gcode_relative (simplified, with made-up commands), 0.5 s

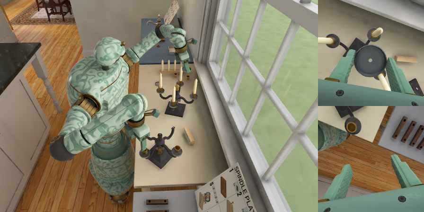R 414 -342 338, 0 0 -100, 83 -56 0, 69. L 497 235 371, 30 14 -94, 44 -90 1, 55. Base. Camera 655 -817 1023, -22 70 -68, 95 30 0

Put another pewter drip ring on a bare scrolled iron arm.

T2 G91 G1 X13.8 Y-115.7 Z-3.0 A-0.2 B0.1 C-1.3 S44.8
